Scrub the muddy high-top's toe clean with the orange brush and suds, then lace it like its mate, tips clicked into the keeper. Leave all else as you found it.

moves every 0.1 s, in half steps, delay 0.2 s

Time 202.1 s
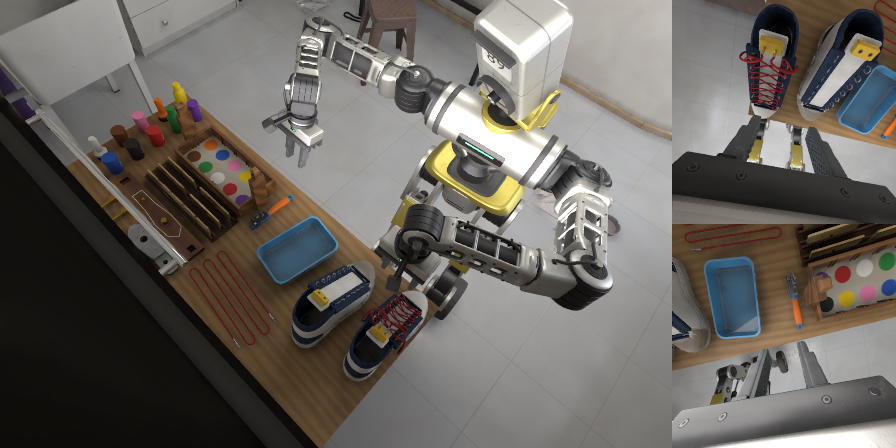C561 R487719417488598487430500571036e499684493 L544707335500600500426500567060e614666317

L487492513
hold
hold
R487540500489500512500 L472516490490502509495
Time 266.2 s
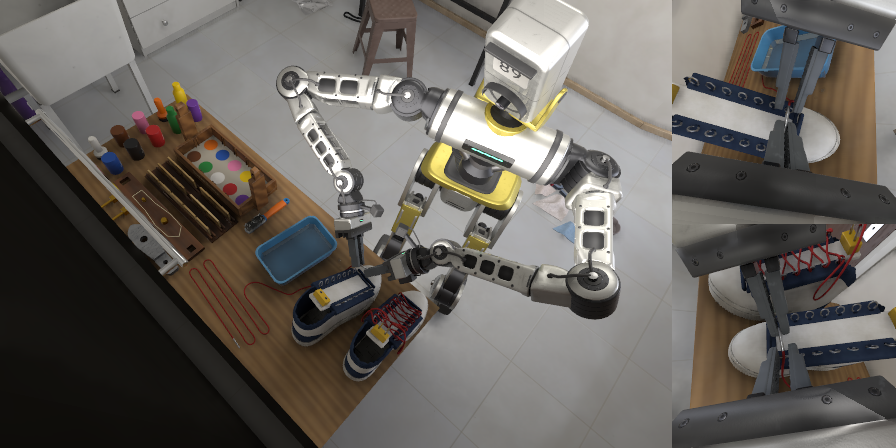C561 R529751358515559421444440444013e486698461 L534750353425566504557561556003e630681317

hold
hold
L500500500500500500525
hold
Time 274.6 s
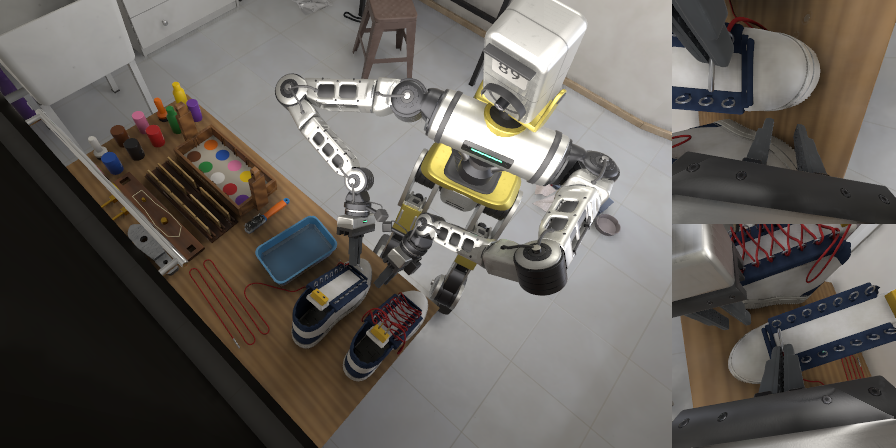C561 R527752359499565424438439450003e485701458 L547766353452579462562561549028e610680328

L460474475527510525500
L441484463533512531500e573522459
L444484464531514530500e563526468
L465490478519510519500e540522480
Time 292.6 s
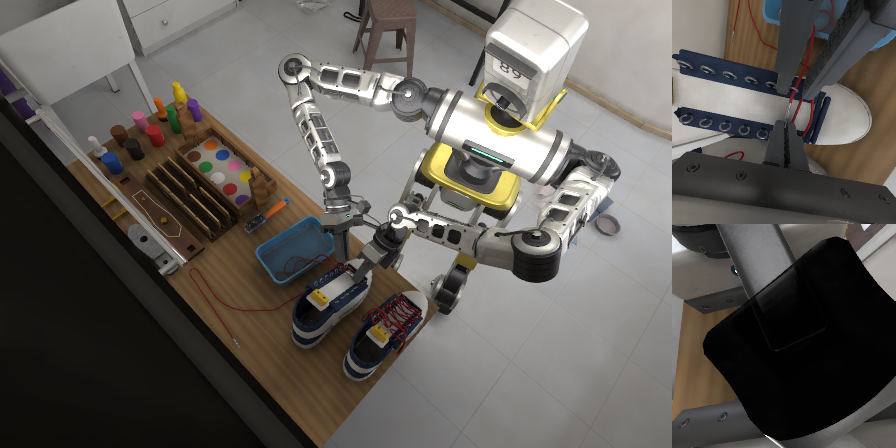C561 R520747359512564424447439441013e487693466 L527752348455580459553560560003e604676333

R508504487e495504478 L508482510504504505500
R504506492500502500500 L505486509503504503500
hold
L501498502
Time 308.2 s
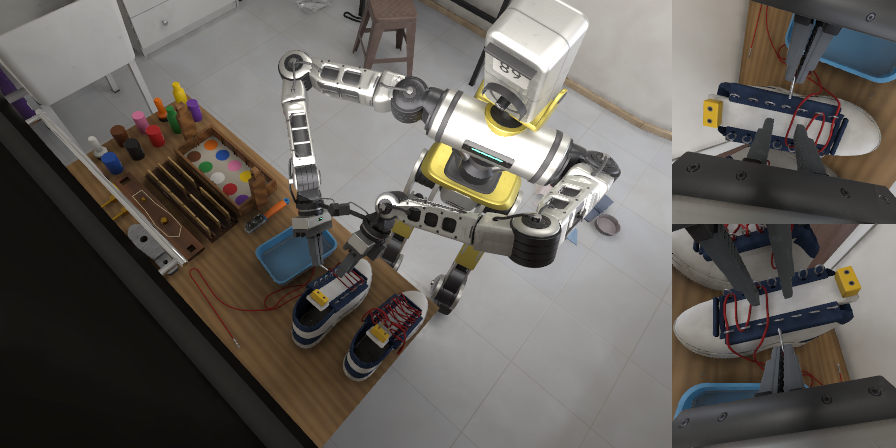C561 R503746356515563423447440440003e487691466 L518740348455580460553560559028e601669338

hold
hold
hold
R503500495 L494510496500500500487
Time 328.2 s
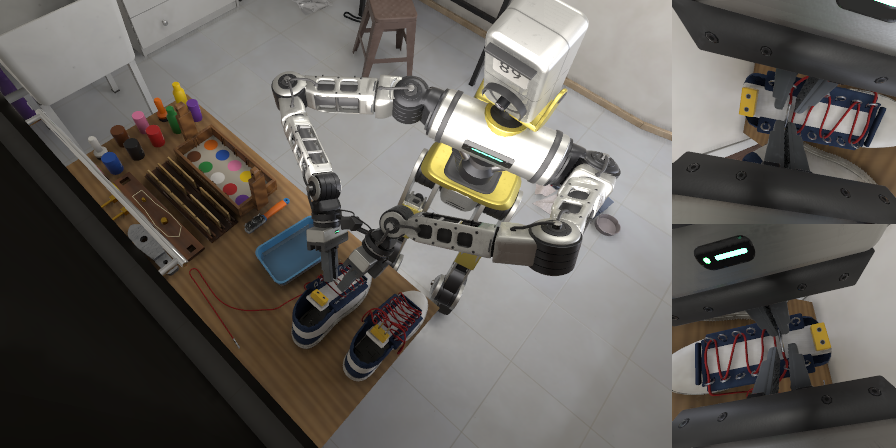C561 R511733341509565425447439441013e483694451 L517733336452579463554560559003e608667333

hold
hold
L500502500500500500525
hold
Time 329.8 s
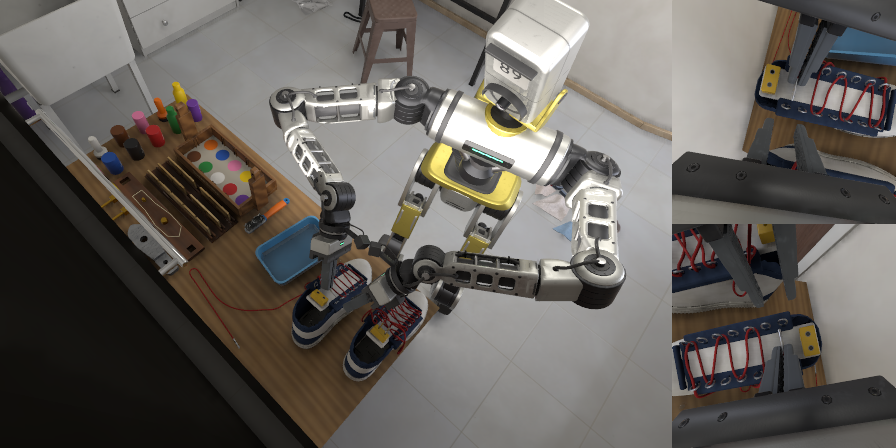C561 R508733335489574434447439441003e483695437 L521731325434573485553560560028e626672320

R500500500
hold
L498502501500500500487
R501502497 L489510499498500501500e487498506
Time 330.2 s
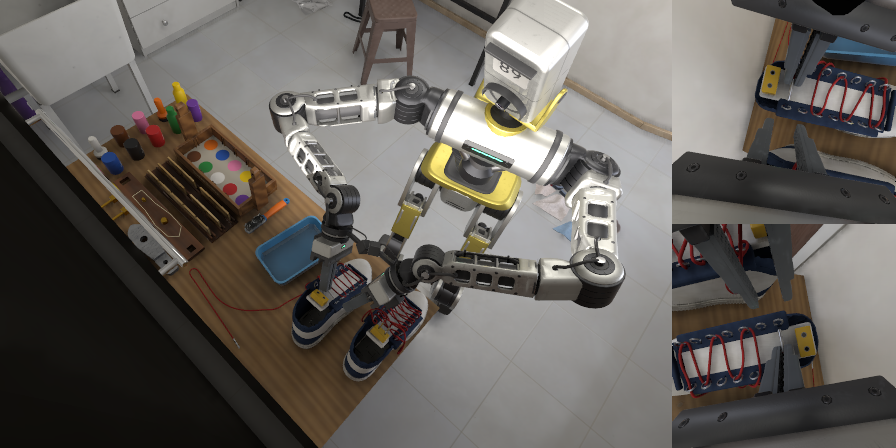C561 R507732335486575436447439441003e483695435 L521730325434573485553560560028e626672320

R504506492 L482516497e482502508
R510506486 L484516497e485510505
R516506480 L489514497
R518504479 L491512499
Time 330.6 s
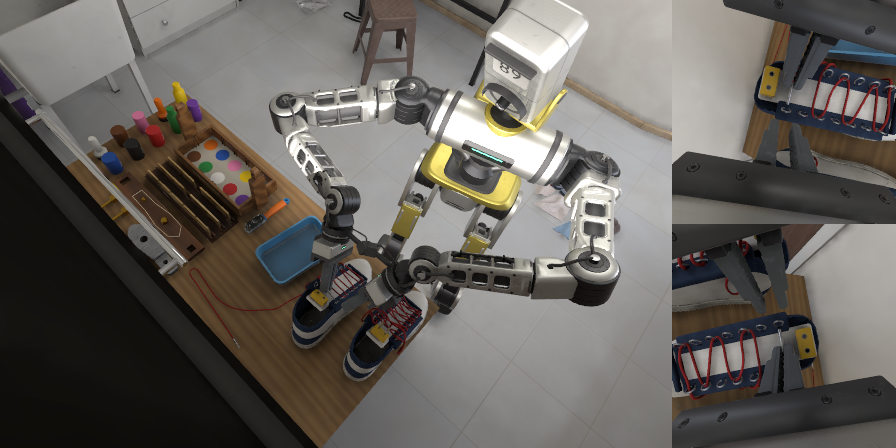C561 R508733334486575436447439441003e483695434 L519732325434573484553561559015e624673321

R515504482 L491510497
R508502491499500498500
hold
hold
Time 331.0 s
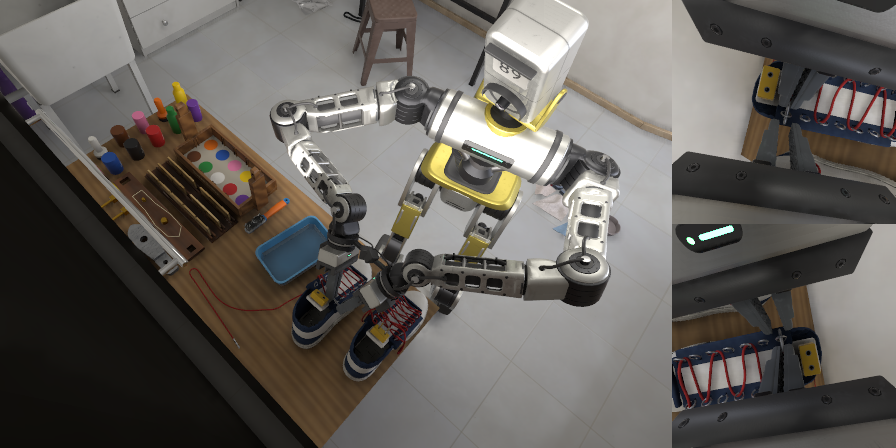C561 R511734330486575436447439441003e484696429 L517735324434573484553561559015e621675321

L500500500500502500485
hold
hold
hold
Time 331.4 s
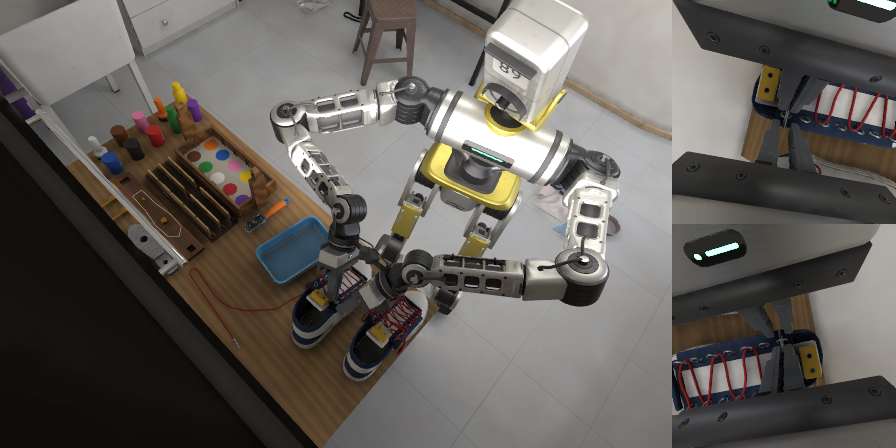C561 R511734330487575436447440441003e484697428 L516735324433573485553561559003e621675321

hold
hold
R500500500500500500510
hold
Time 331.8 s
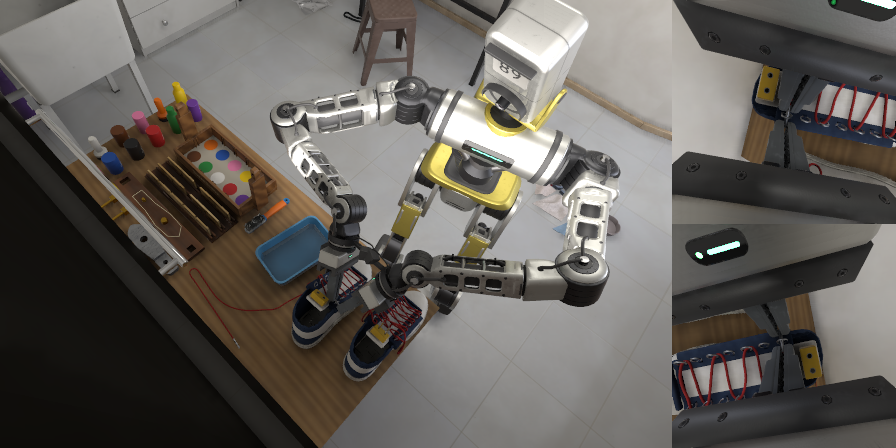C561 R511734330487575436447440441003e484697428 L516735324433573485553561559003e621675321

hold
hold
hold
R502492506 L508500491497498497500
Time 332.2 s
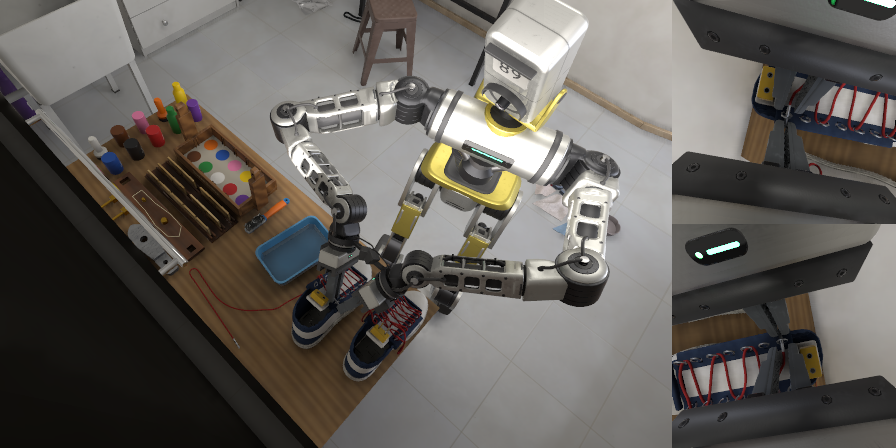C561 R511734330487575436447440441013e484697428 L516735324433573485553561559003e621675321

R507480515 L519500481494494496500
R510478511497496497500 L522496478491490490500
R513486502493490492500 L521492480486484484500
R519494494489488487500 L518492485485484482500
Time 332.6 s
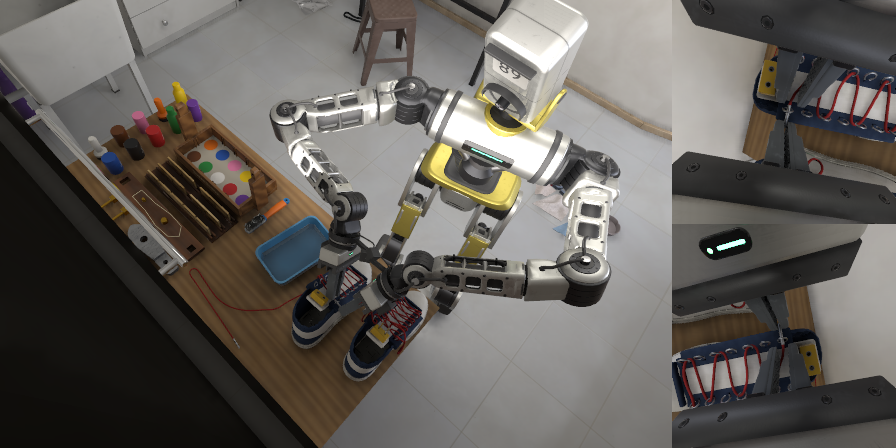C561 R512732331487575436447440441013e484696429 L518735322435574482553561559003e622674321

R523494486489488485500 L518494485487486487500
R525496481489486487500 L519492494494492494500
R523498482487486487500 L516486505
R518500485491490490500 L511482515499500498500
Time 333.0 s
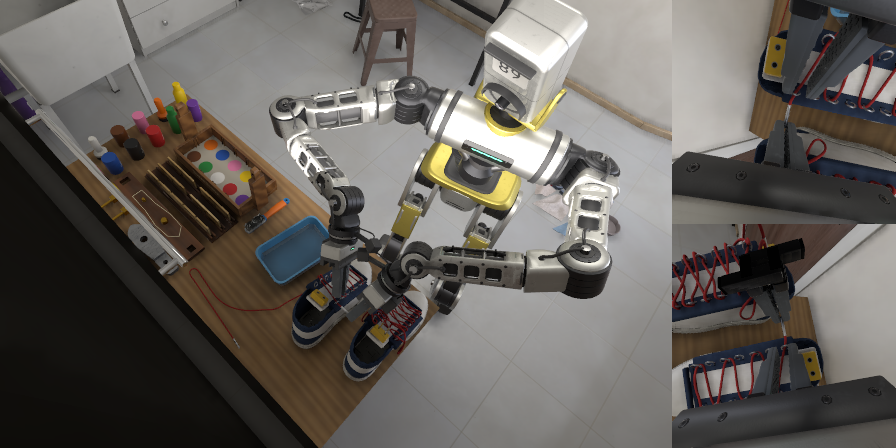C561 R516730330498571430446440440013e483696432 L523734318446578468553561559003e620669323

R509504489 L506480519
R504504492 L503486516
hold
hold
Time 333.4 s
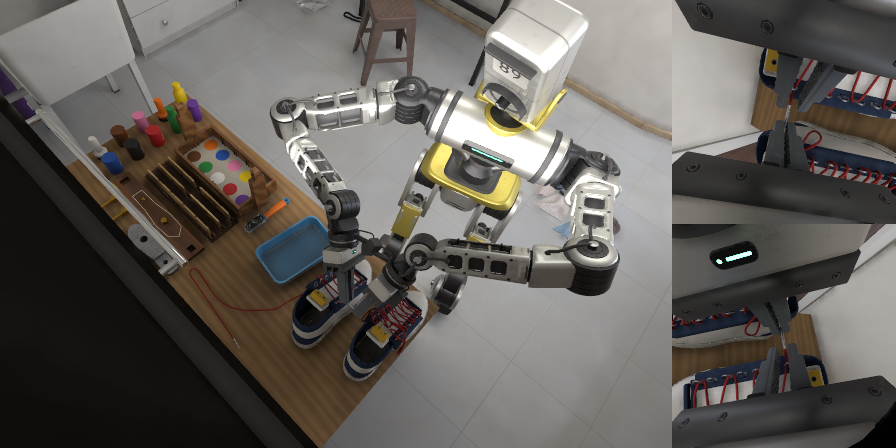C561 R520730327508567426447440440013e483698432 L525730321448578467554561559003e621666324

hold
hold
hold
R500500500500500500487
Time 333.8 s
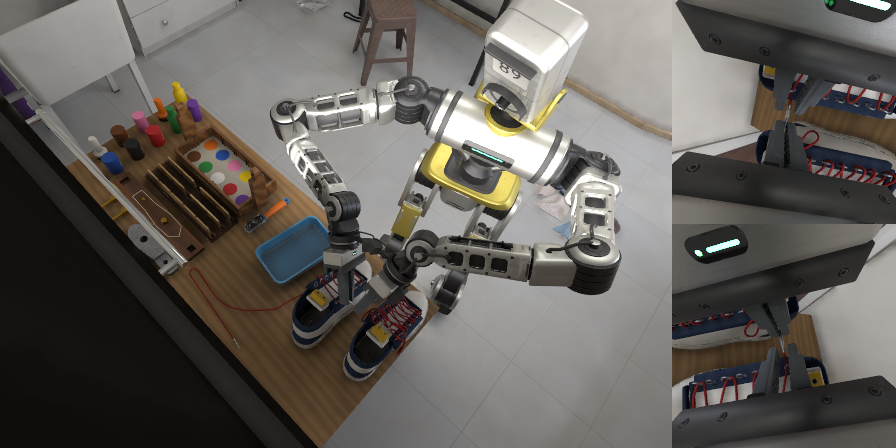C561 R520730327508567426447440440013e484698432 L525729322448578467554561559003e621666324

hold
hold
hold
L500500500500500500515
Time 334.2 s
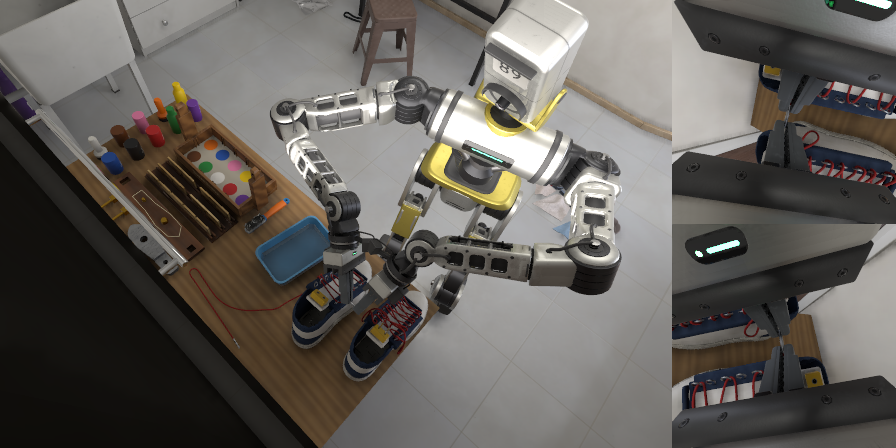C561 R520730327508567426447440440003e484698432 L525729322448578467554561559003e621666324

hold
hold
hold
R501494504
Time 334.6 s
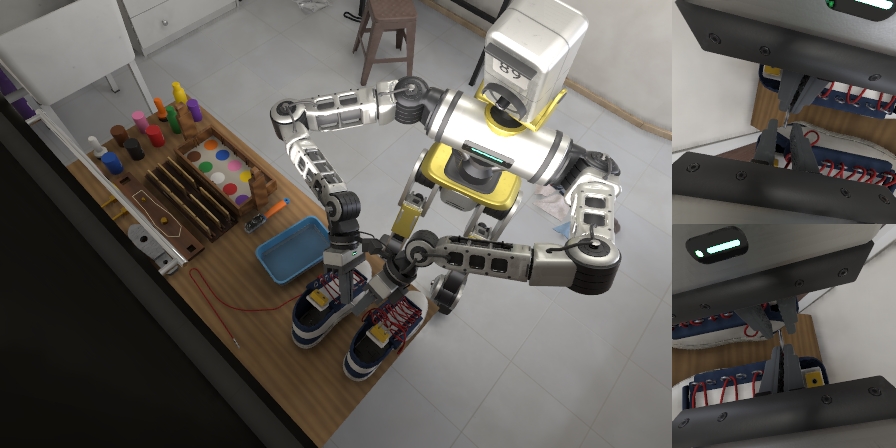C561 R520730327508567426447440440003e484698432 L525729322448578467554561559018e621666324

R501466516496500499500
R501432523491500499500 L506492504
R494404508480498498500e495468529 L525462517e523466501
R488386489472496497500 L542436524500502500500e542450499
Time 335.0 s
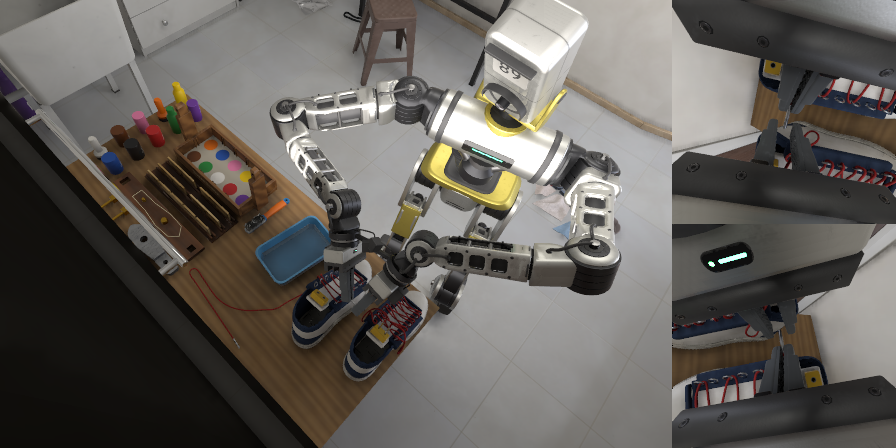C561 R520727328508566425447439441003e483697433 L525730322448578467554561559018e621666324

R484376484467496496500 L536430513499510498500e546458498
R487376485465496497500 L518438496500522494500e539476496
R496376489468494498500 L498450475499536490500
R504376494470494497500 L485456461498544488500
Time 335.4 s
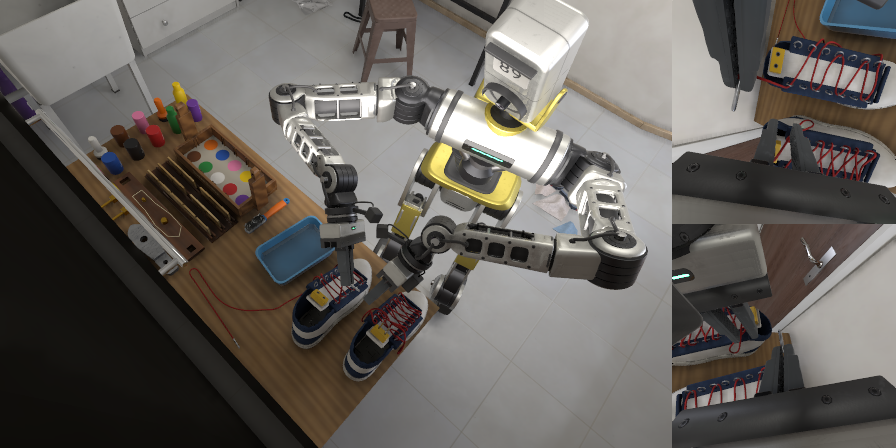C561 R517700327511548413446429454003e482690439 L532717325447579469557560555018e630657323

R509376497470494497500 L482460451498546488500
R510378499470494497500 L480460452497548486500
R508390499474496498500 L480460454497550486500
R508406499479496501500 L484464459496546489500
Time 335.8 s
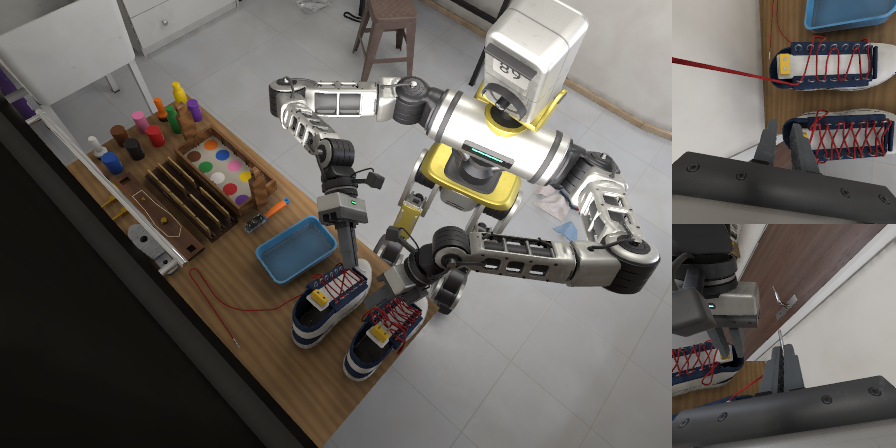C561 R518677326515529406447422467003e482687439 L530708318446583483574556537018e632660322

R506422500486496503500e501480485 L492480475498528494500
R504440501491498503500e502480487 L497494492
R504468499e501486491
R502492499
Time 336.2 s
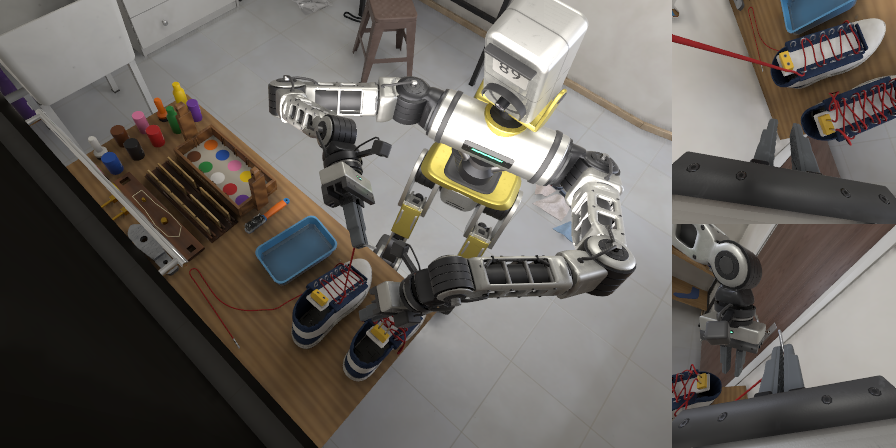C561 R520656326519514403448418478003e482683436 L527701310451587498586549512018e625664323

hold
hold
hold
hold
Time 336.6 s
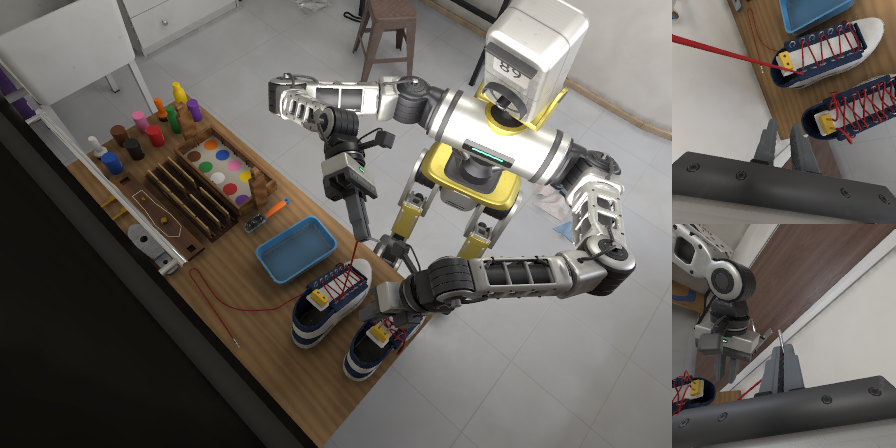C561 R520651326519512403448417480003e482682435 L527701310450587498586549512018e625664323

hold
hold
hold
R502532493504504524500
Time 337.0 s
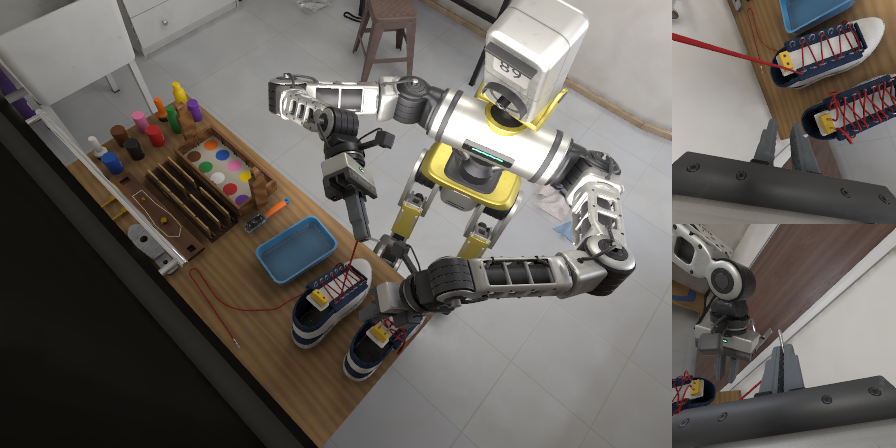C561 R520651326519512403448417480003e482682435 L527701309450587498586549512018e625664323

R503564489507508546500
R504578488507510554500
R504578488509510554500
R504576488510508556500
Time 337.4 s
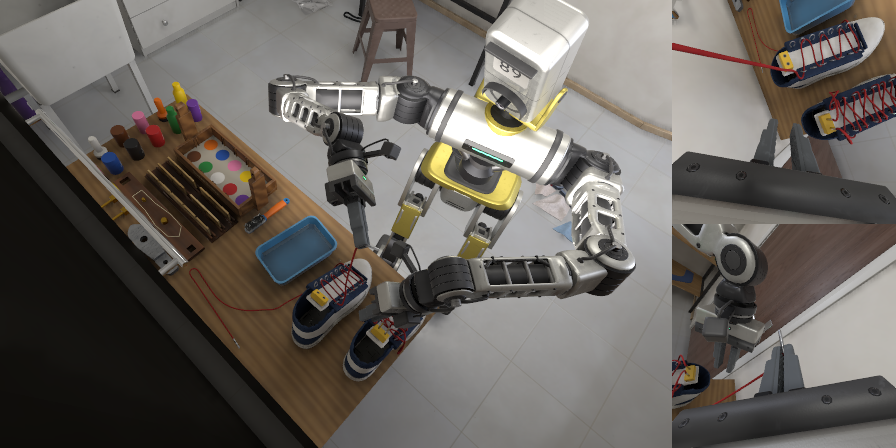C561 R521658325513517402462410479003e482682434 L527701309450587498586550512018e625664323

R504576488510508556500
R503576489509510554500
R503574489509510554500
R503572489509510554500
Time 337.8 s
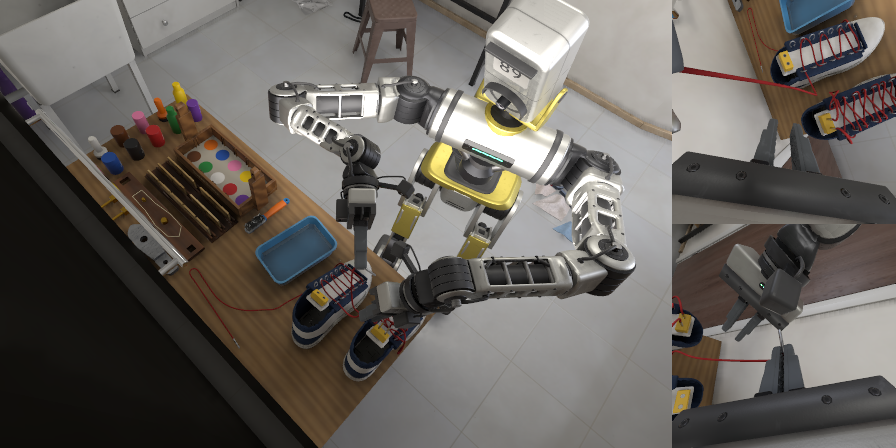C561 R522675322498526404501403474003e483684431 L527701309450587498586549512018e625664323

R501568491509508554500e508508466
R496556499509508554500e507500470
R492542509509510554500
R491538511509510554500
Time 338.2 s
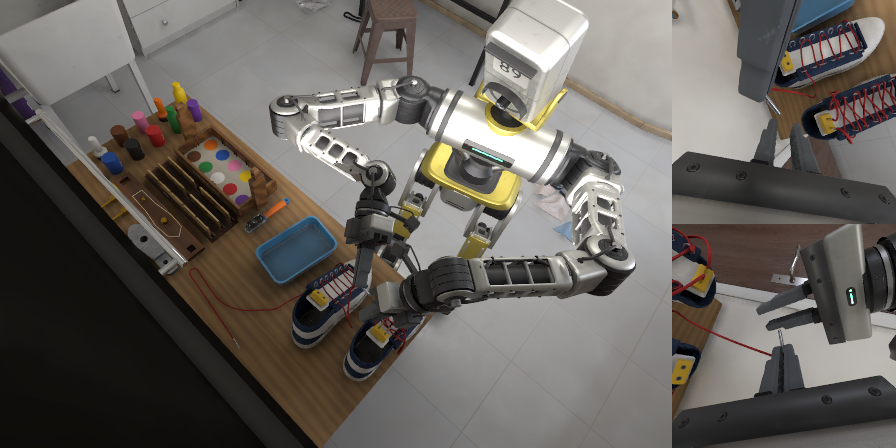C561 R522691320480528406536413466003e484687423 L527701309450587498586549512018e625664323

R489538512509510554500
R489538512509508554500
R491538511509508554500
R491538511509510554500
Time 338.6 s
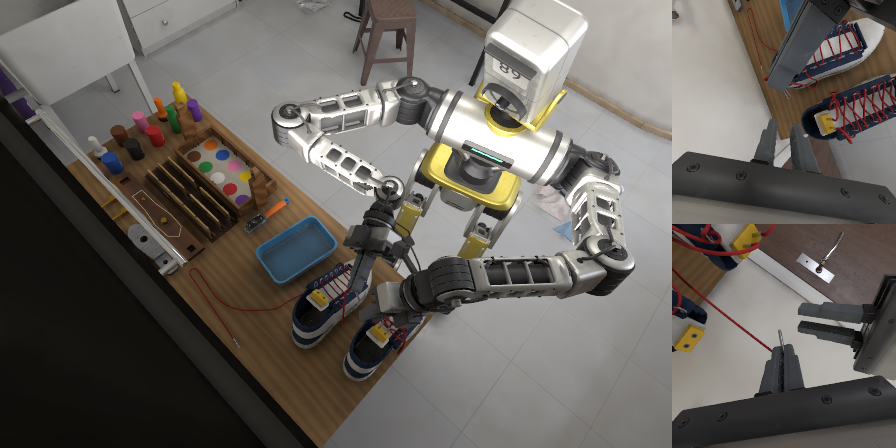C561 R520700322463522410565437457003e486688418 L527701309450587498586549512018e625664323

R491538511509510554500 L497500503500500500516
R490536514509508552500 L483506525
R484534522508508550500 L468512549e477492514
R473534534508508548500 L461514561
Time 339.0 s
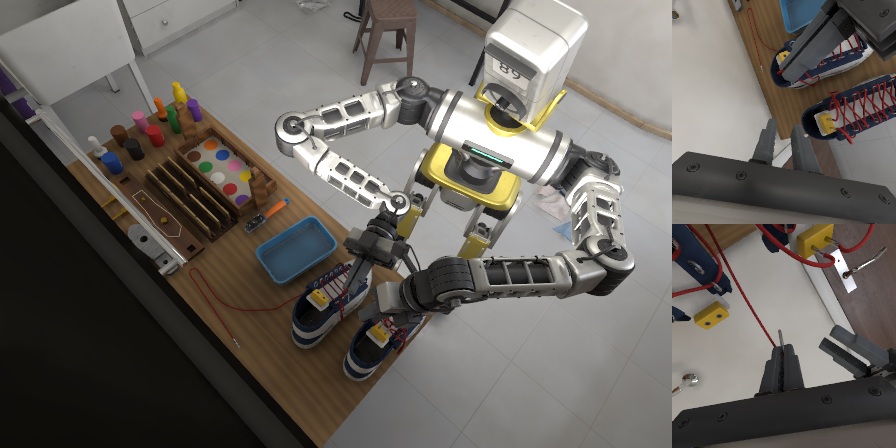C561 R518708325450510414581471449003e487691413 L527701310450587498586549512034e624664323

R466534537506508542500 L464512556
R468534519504504526500e497504511 L477510533
R477532499504502511500e501504502 L491504511
R489520493
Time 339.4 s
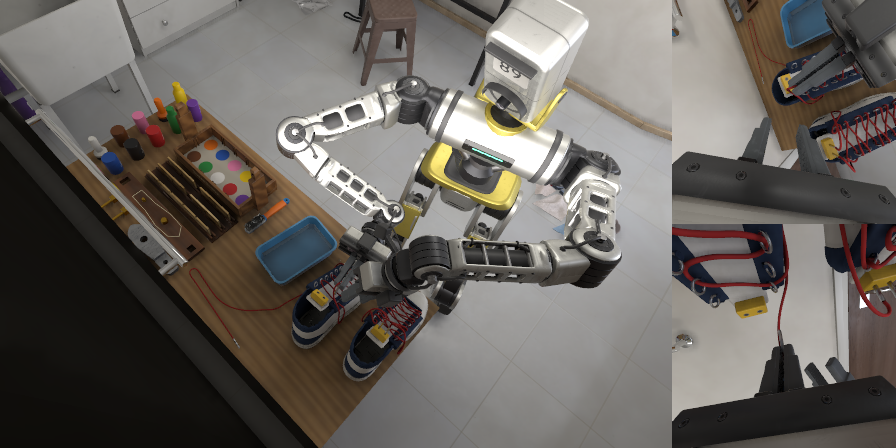C561 R512716332444494417582506444003e487694415 L519704322451587498586549511034e617663327

R497508497500500500500
hold
hold
hold
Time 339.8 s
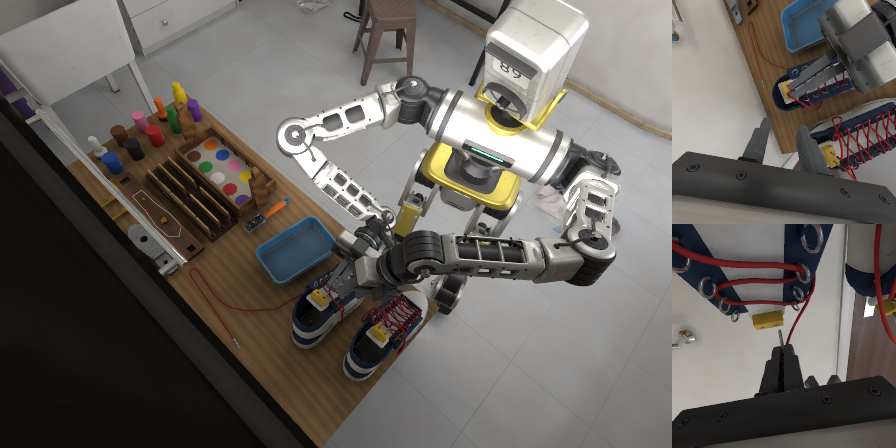C561 R510720331444493418582509443003e487694415 L518704322450587498586549512034e617663327

hold
hold
hold
hold
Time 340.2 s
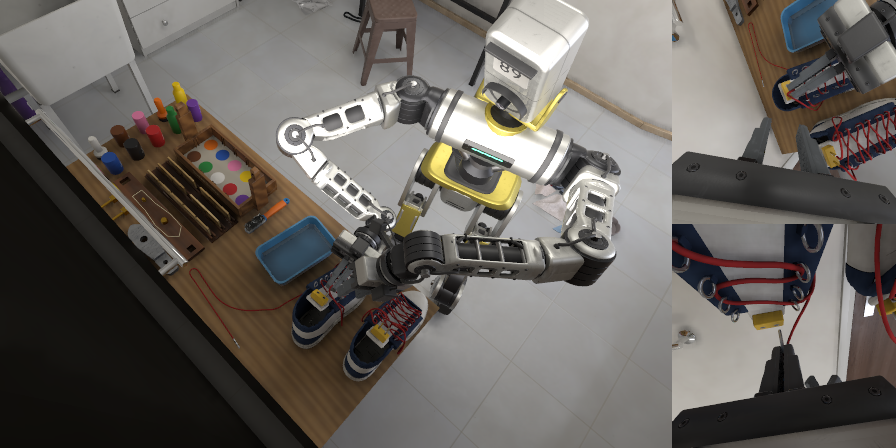C561 R510720331444493418582508443003e487694415 L518704322450587498586549512034e617663327

hold
hold
R498502501500502500500
R496504499500504500500
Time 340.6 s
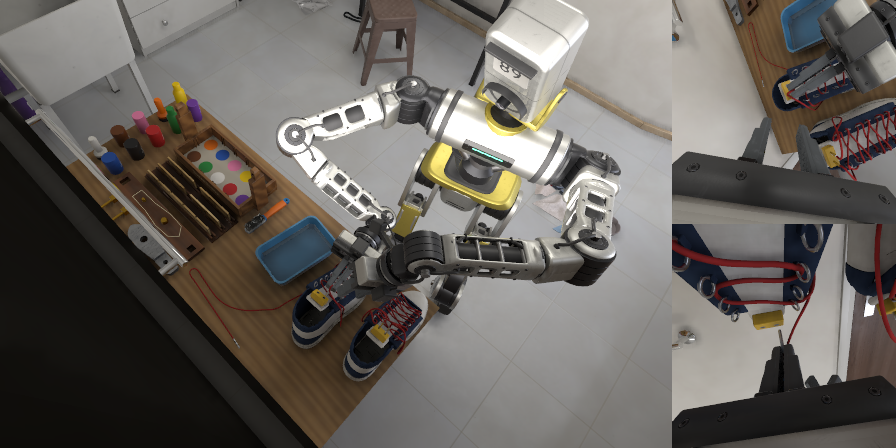C561 R510720331444493418582508443003e487694415 L518704322450587498586549512034e617663327

R495506497
R497508497
R497508497
R497508497
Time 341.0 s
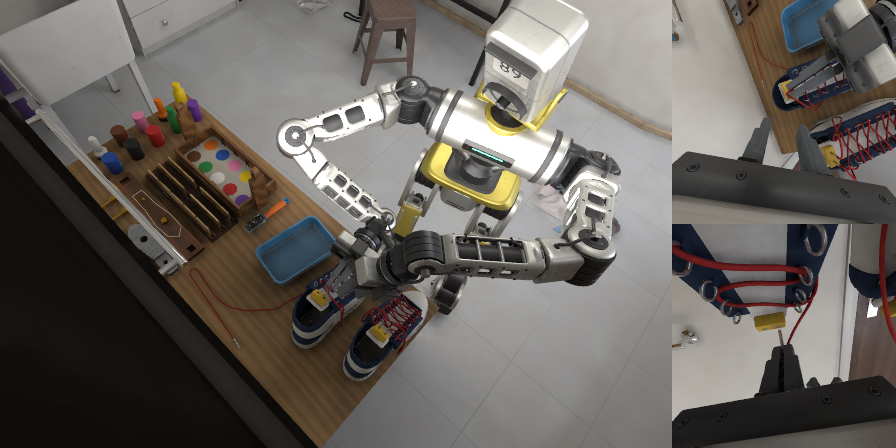C561 R509720331442493419581508442003e488695414 L518704322450587498586549512034e617663327

hold
hold
hold
R497506497
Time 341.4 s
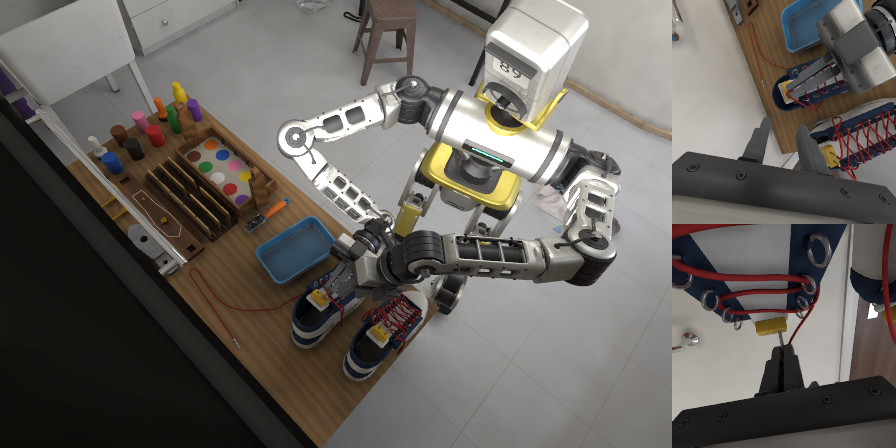C561 R509722330442493419581508442003e488695414 L518704322450587498586550512034e617663327

R496510493
R494514494
R493514492
hold
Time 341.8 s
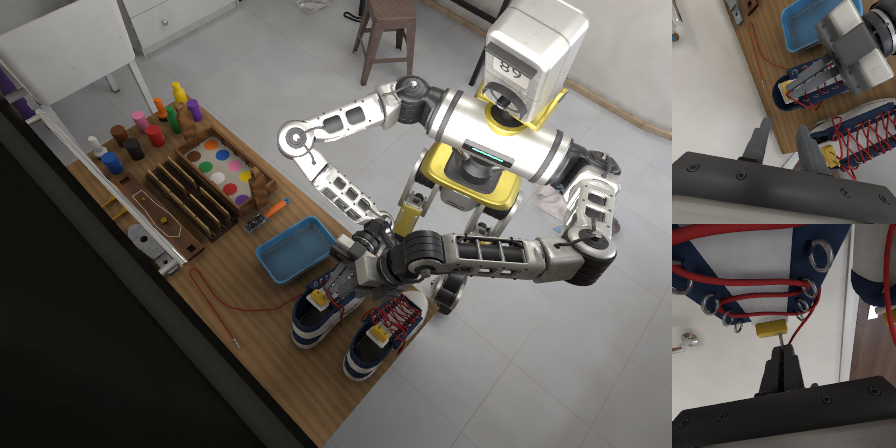C561 R508723330442493419581508442003e488696414 L518704323450587498586550512034e617663327

R497508497
hold
hold
R497504499
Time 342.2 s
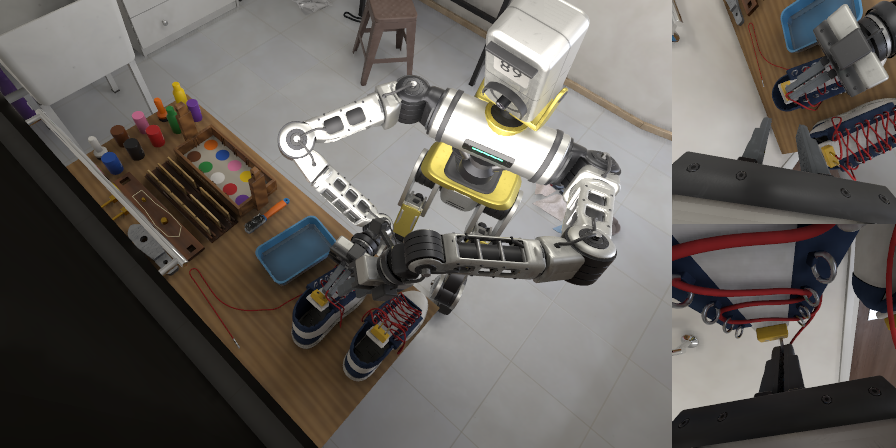C561 R508723329442492419581508442003e488696414 L519704323450587498586550512034e617663327

R500500500
R503496501
R503494503
R503494503
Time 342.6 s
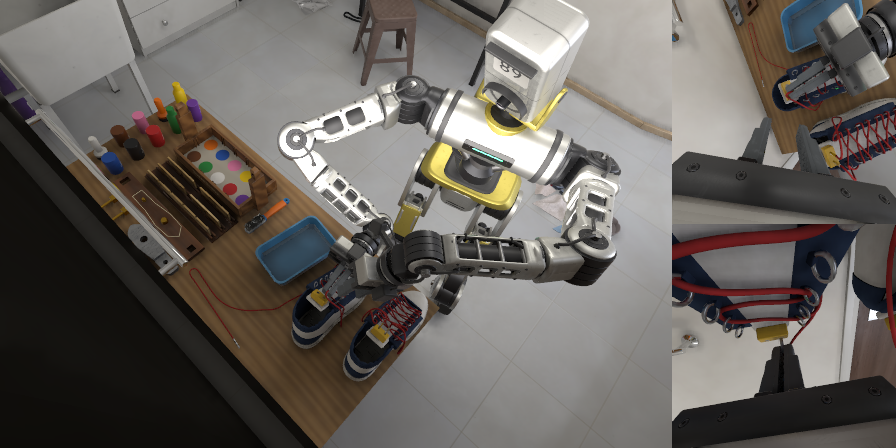C561 R508723329442493419581508442003e488696414 L518704322450587498586549512034e617663327

hold
hold
hold
hold
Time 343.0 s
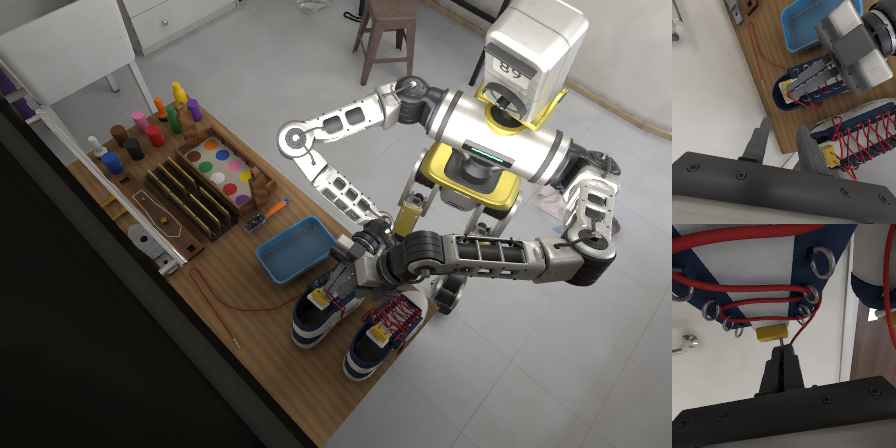C561 R508723330442494419581508442003e488696414 L518704322450587498586549512034e617663327

R499498498
R497500499500500500510
R497500499
hold
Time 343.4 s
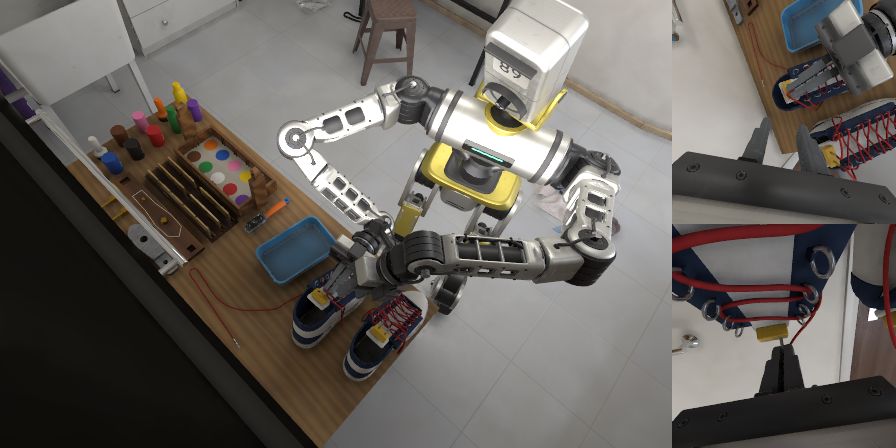C561 R508723330442494419581508442003e488696414 L518704322450587498586549512034e617663327

hold
R503502503
R514500516
R523498530499502496500 L503504503501498502494
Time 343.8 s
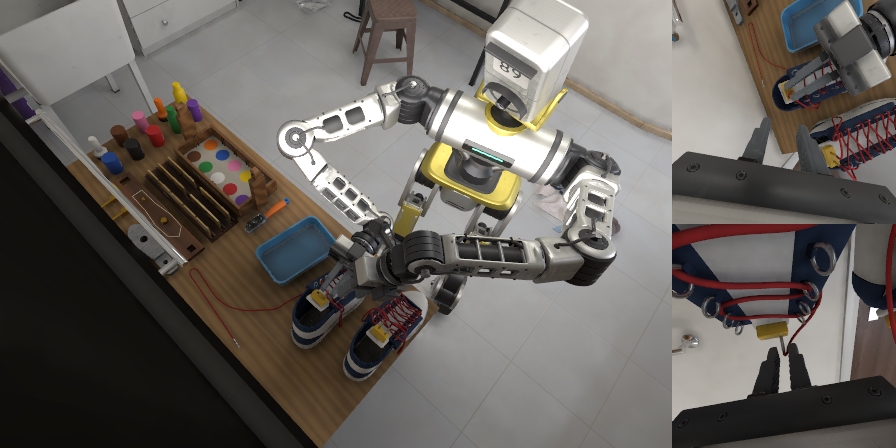C561 R508723329442494419581508442013e488696414 L518704322450587498586550512034e617663327

R508494531498514482500 L520528516504490507500
R487488523499526466500 L539554529510480511500
R477486518501534458500 L550566536513476515500e564502470
R473486520499536454503e506498487 L551566540513474515500
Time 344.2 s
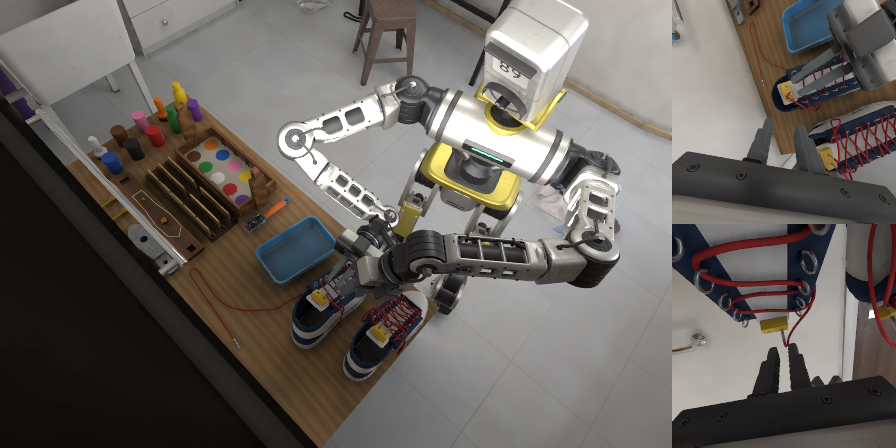C561 R510722334439497421579503438013e488697414 L520706324448586497585551515028e620664325

R473490520499536454500e503496491 L552566542513474515500
R470494518499536454500e503498495 L551566540515476514500
R468504517499538454500 L551568540515476512500e534526482
R465510516499538454500 L549568541513476513500
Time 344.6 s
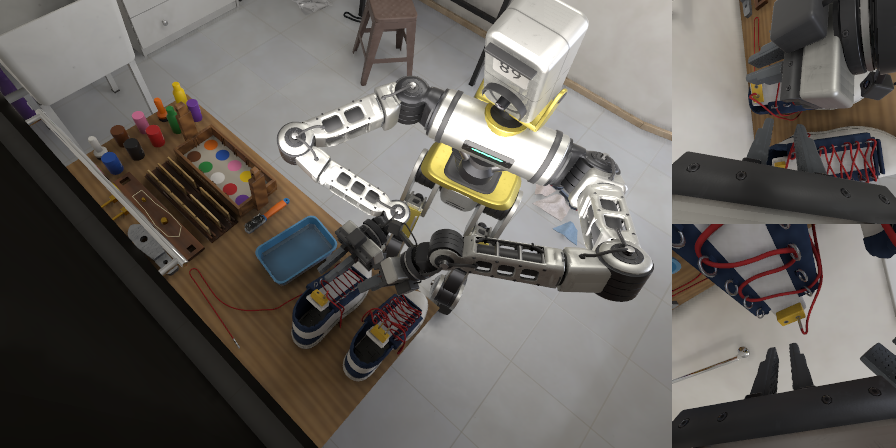C561 R505719339423520439558480421016e488697413 L531721332440580494573558535028e633664320

R465514514499536454500 L549568541513474515500
R465512514499536454500 L545560535513476515500
R467514515499536454500 L528536520509484510500
R468514513499536454500e494482508
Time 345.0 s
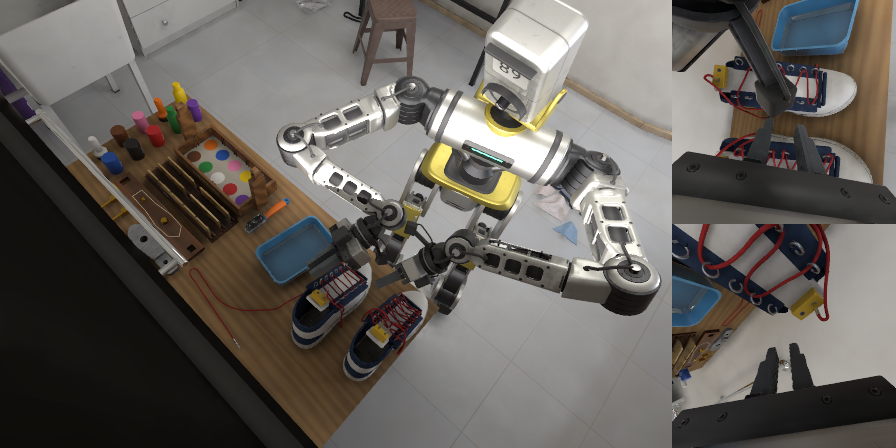C561 R496721342422551464519464409016e488699413 L543737342432573490557561555028e642677314

R460520507499536452500e490466514 L500500500
R449526500497536453500e492476513
R441536494499536454500
R437540489499534454500
